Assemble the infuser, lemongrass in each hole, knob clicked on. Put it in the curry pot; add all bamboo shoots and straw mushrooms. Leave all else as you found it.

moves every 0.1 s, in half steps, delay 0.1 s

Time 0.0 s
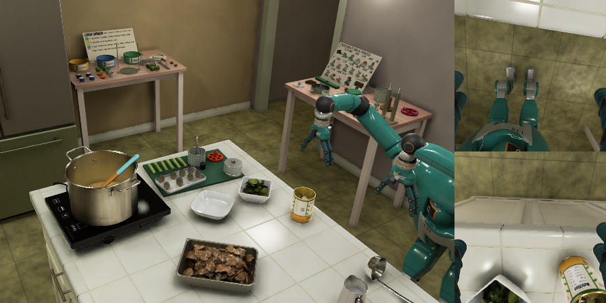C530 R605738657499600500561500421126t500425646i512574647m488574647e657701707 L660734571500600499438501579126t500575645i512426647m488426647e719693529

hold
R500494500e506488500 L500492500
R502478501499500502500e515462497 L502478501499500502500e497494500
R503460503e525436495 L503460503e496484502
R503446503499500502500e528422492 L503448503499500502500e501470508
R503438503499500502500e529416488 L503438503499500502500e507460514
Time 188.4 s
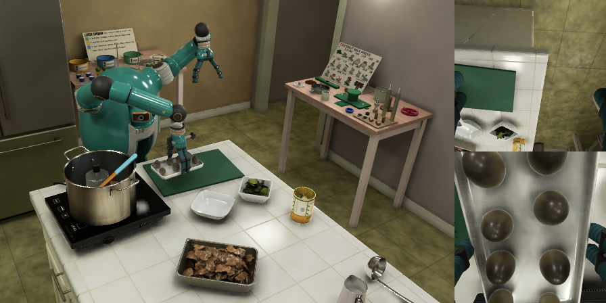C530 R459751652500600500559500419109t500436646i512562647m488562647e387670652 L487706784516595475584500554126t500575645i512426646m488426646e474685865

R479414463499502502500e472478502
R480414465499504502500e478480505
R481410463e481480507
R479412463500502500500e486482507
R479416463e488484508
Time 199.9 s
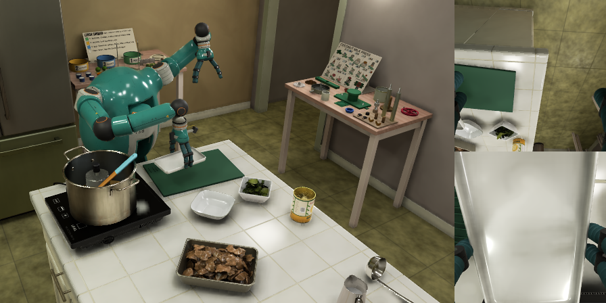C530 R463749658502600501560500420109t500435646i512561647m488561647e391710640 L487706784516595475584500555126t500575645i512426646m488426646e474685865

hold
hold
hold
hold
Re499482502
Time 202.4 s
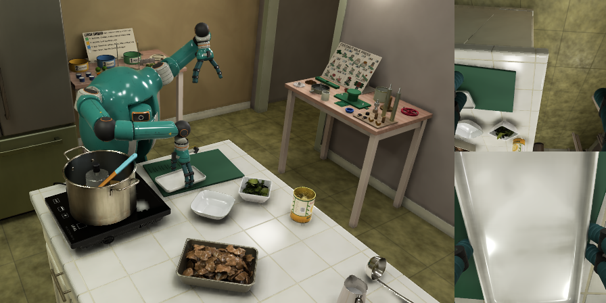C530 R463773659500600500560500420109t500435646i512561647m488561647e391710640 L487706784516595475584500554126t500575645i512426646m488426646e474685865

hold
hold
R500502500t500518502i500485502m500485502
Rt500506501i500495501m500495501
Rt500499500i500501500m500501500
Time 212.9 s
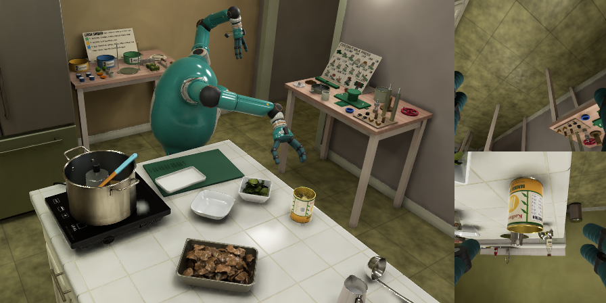C530 R577739649525557422594506534104t500439645i512560646m488560646e492688682 L536706895528595490533500595126t500575645i512426646m488426646e476685951

R520564427476510485500e561526512
R517552433482508490500e556530511
R517536443490504494500e537532506
R511522459495502496500
R505512475
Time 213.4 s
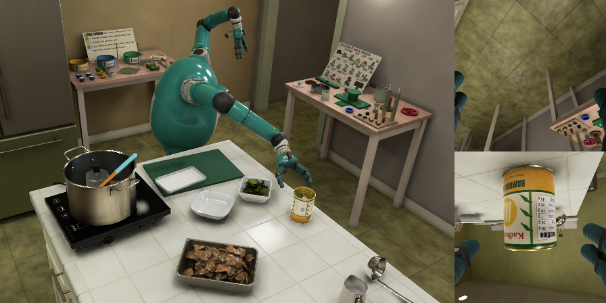C530 R583756628524535409597500525104t500439645i512560646m488560646e506696684 L536706895528595490533500595126t500575645i512426646m488426646e476685951

R502504488
hold
hold
R505504488
R508510472
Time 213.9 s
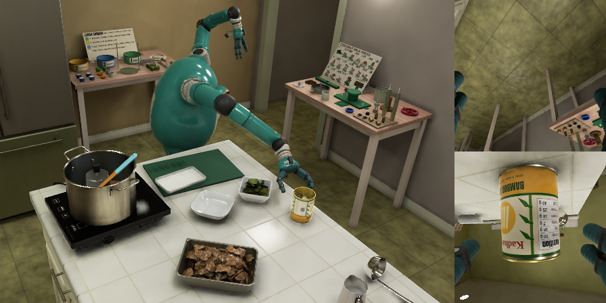C530 R583758624524534409597500525104t500439645i512560646m488560646e507697684 L536706895528595490533500595126t500575645i512426646m488426646e476685951

R511518459
R512520452
R512520452
R511518457
R508512470
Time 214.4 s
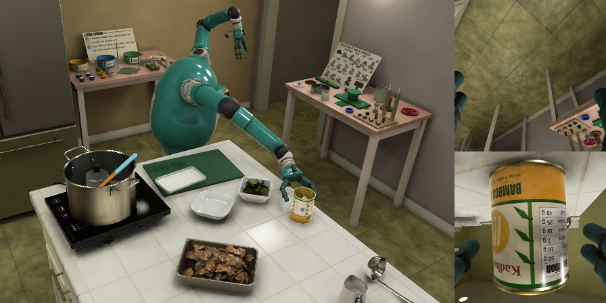C530 R586762615523534409597500525104t500439645i512560646m488560646e513703686 L536706895528595490533500595126t500575645i512426646m488426646e476685951

R506506484
R502502491
hold
hold
hold
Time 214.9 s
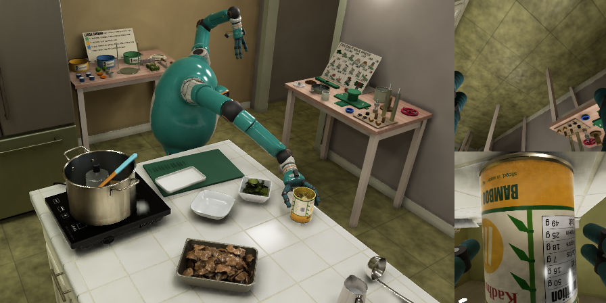C530 R587764608523534409597500525104t500439645i512560646m488560646e515706687 L536706895528595490533500595126t500575645i512426646m488426646e476685951

Rt500505500i500494500m500495500
hold
Rt500505500i500494500m500495500
Ri500494500m500494500
Ri500494500m500494500
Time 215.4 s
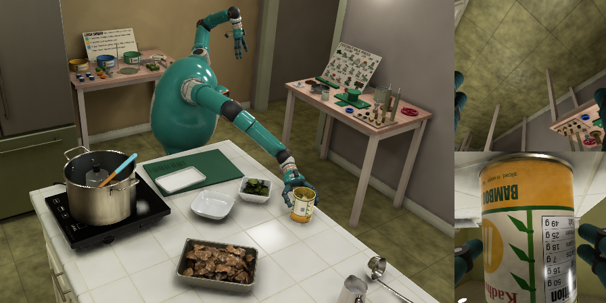C530 R587764608523534409597500525096t500443645i512555646m488556646e515706687 L536706895528595490533500595126t500575645i512426646m488426646e476685951

Rt500502500i500494500m500494500
Rt500503500i500494500m500494500
Rt500504500i500494500m500494500
Rt500504500i500494500m500494500
Rt500504500i500500501m500494500
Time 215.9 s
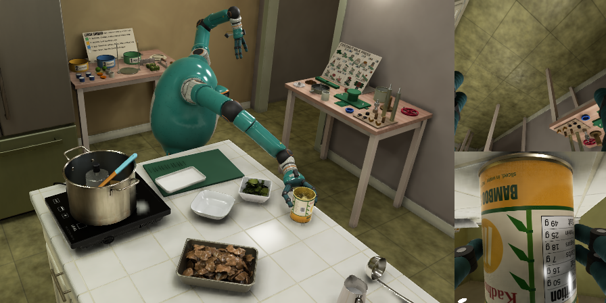C530 R587764608523534409597500525085t500446645i512548646m488548646e515706687 L536706895528595490533500595126t500575645i512426646m488426646e476685951

Rt500500501i500499500m500499500
Rt500509500i500492500m500494500
Rt500518499i500485499m500487499
Rt500525498i500481499m500481499
Rt500523498i500482498
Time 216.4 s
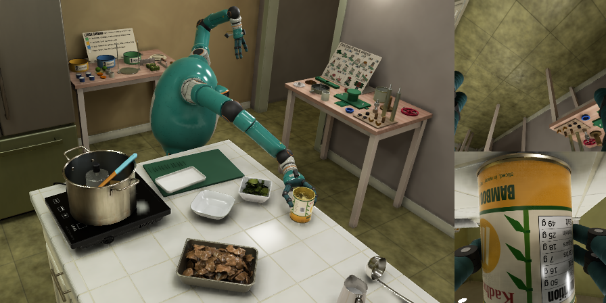C530 R587764608523534409597500525078t500450645i512545647m488545646e515706687 L536706895528595490533500595126t500575645i512426646m488426646e476685951

Rt500525498i500480498m500480498
R500498500t500526497
R500494500
R502486501
R500472500
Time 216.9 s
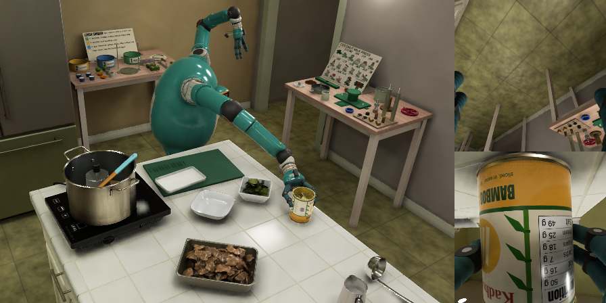C530 R587764608523535409597500525077t500450645i512544647m488544647e515705687 L536706895528595490533500595126t500575645i512426646m488426646e476685951

R499456502
R499442502
R502434510499498502500
R504428517e477466496
R508424528498496499500e474464496
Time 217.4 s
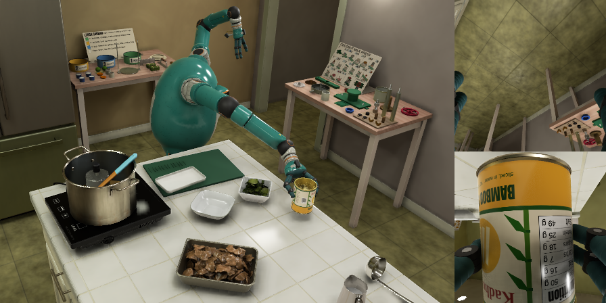C530 R588752609524534409597501526077t500450645i512544647m488544647e510699685 L536706895528595490533500595126t500575645i512426646m488426646e476685951

R513424540498494499500e471468497
R515426550500492500500e474472496
R517424554500492500500
R517428554500492500500
R519426555500492500500
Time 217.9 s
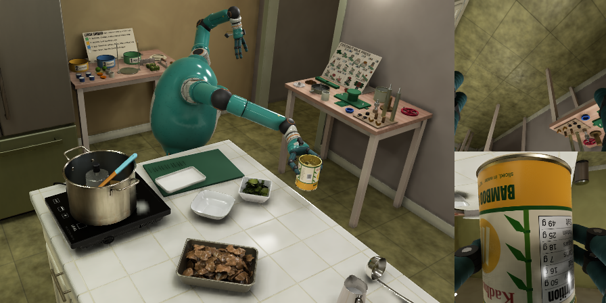C530 R591731621529534411595500531077t500450645i512544647m488544647e503691684 L536706895528595490533500595126t500575645i512426646m488426646e476685951

R517426554500492500500
R517426554500492500500
R517426554500492500500
R519426555500490500500
R517426557500490500500
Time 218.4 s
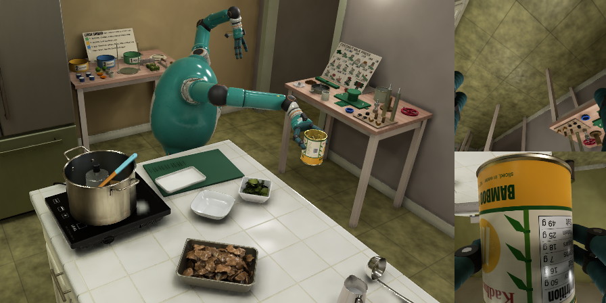C530 R596711636536534413592500539077t500450645i512544647m488544647e500686685 L536706895528595490533500595126t500575645i512426646m488426646e476685951

R517426557498492499500
R517430551498492499500e513476516
R515440544500494500500
R510452535500496500500
R507470522500496500500
